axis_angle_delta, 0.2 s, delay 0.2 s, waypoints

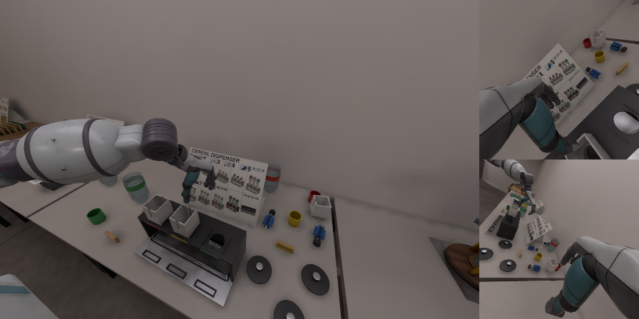R 578 -421 365, 13 22 -97, 49 84 26, 60, tips 21 3 153, 21 112 154, 8 55 93. L 526 336 260, -15 10 -98, -96 21 17, 85, tips 21 -5 153, 30 -110 155, 6 -110 155. Base. Camera 197 35 682, 76 33 -56, 39 -92 0

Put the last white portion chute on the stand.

right position: 0.0 0.0 -0.1; rotation: -0.24 0.93 -0.28 0.4; gripper: 6.1; thumb: 0.0 0.0 0.0; index: 0.0 0.1 0.0; middle: 0.0 0.0 -0.1
left position: 5.3 -8.6 -1.5; rotation: 0.18 -0.21 -0.96 13.8; gripper: 8.4; thumb: 0.0 0.0 0.0; index: 0.0 0.0 0.0; middle: 0.0 0.1 0.0
base: 0.0 -0.1 -0.1
